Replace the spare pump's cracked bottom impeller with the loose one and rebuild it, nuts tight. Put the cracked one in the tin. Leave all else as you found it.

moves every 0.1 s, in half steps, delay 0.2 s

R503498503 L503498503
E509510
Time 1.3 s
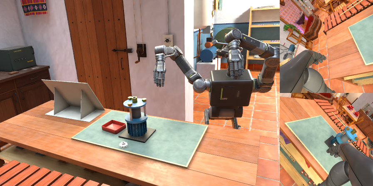C520 R529615621500600500482500402096t515488623i521606624m504606625r487607622l472604602e564584713 L622593565500600500518500598096t515512623i521394624m504394625r487393622l472396602e697580599

E530534
E560568
R503496500 E588600
E606620
E608622
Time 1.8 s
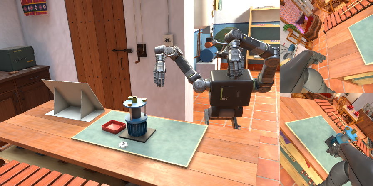C520 R529615621500600500482500402096t515488623i521606624m504606625r487607622l472604602e564584713 L622593565500600500518500598096t515512623i521394624m504394625r487393622l472396602e697580599

E593605
E566574
hold
hold
hold
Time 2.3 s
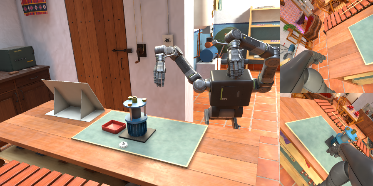C520 R529614620500600500482500402096t515488623i521606624m504606625r487607622l472604602e564583712 L622593565500600500518500598096t515512623i521394624m504394625r487393622l472396602e697580599

hold
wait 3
R503494504 L502494502
R503486506e499490504 L503486504e495498497
R503474506498500500500e499476508 L503474508498500500500e493492493
R503466506e499460508 L504464510e493482495
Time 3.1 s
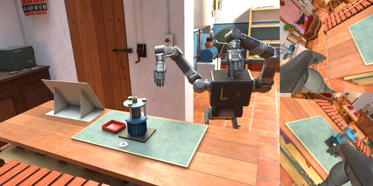C520 R529614621500600500482500402096t515488623i521606624m504606625r487607622l472604602e564583713 L622592565500600500518500598096t515512623i521394624m504394625r487393622l472396602e697580599

R503460506e499448506 L503458508e492474501
R503452504e499440506 L503452504e491468505
R502444502498500500500e501436504 L504446501e487464508
R502442502e503436504 L504444501498500500500e487462510
R502446502e503438504 L502446502e488462512
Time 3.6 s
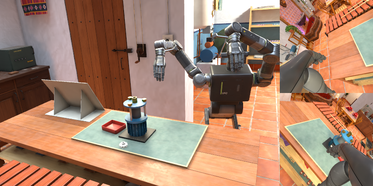C520 R529604622500600499482499402096t515488623i521606624m504606625r487607622l472604602e564573714 L622582567500600499518501598096t515512623i521394624m504394625r487393622l472396602e695574600

R502452502e500440502 L502452502e490462512
R502454502e500442502 L502454500e492462511
R502454502e498444502 L502456500e492462511
R504452499e498444502 L502454502e492462511
R504456499e498446502 L504456499e492462511
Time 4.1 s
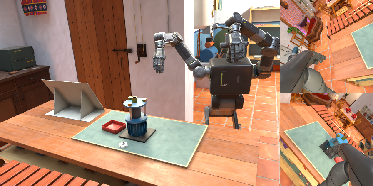C520 R529592622500600499482499402096t515488623i521606624m504606625r487607622l472604602e565557715 L622570567500600499518501598096t515512623i521394624m504394625r487393622l472396602e693564602

R502454500e498446500 L504456499e490462512
R502456500e498448500 L502458500e492462511
R502454498e498448500 L502456500e490462512
R504456497e498448500 L502456498e490462512
R502454500e498448500 L504454499e490462512
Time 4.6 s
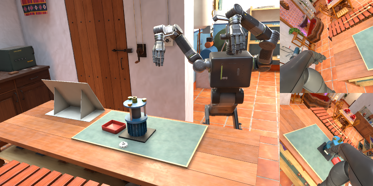C520 R529581622500600499482499402096t515488623i521606624m504606625r487607622l472604602e565542715 L622559567500600499518501598096t515512623i521394624m504394625r487393622l472396602e691555605

R502456500e498450500 L504458499e491462509
R502458500e498452500 L502460500502500500500e491462509
R504458497e496452499 L502460498e489462510
R502454498502500502500e498450498 L502456498e489462510
R502454498e498452498 L504456497e491462507
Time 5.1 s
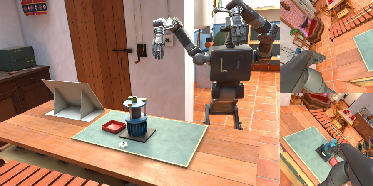C520 R529569622500600499482499402096t515488623i521606624m504606625r487607622l472604602e565529715 L622547567500600499518501598096t515512623i521394624m504394625r487393622l472396602e690545608

R502456500500500500500e498454498 L504458497e491464507
R504456497e498454500 L502456498e489462508
R502454498500500500500e498452498 L502456498e489460508
R502454498e498452498 L502456498e491462505
R502456500e498454498 L504458497e492464503
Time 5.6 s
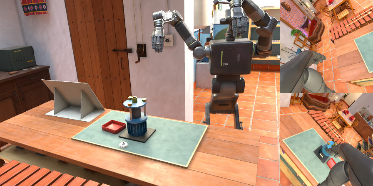C520 R529558621500600499482499402096t515488623i521606624m504606625r487607622l472604602e565517715 L622536566500600500518500598096t515512623i521394624m504394625r487393622l472396602e688535610

R504454499e498454498 L504456497e490464504
R504458499e498456498 L504460499e490466502
R504464497e496458499 L502464500e491470497
R502474500e494464499 L502474500e495478493
R502482500e496478499 L502484500e493490495
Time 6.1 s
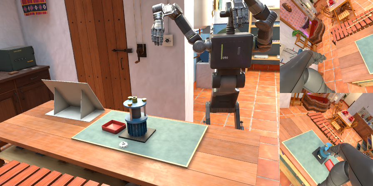C520 R529547621500600500482500402096t515488623i521606624m504606625r487607622l472604602e565504715 L622525566500600499518500598096t515512623i521394624m504394625r487393622l472396602e686526610

Re498492498 Le491500497
L504498501502500500500
L504496501
hold
hold
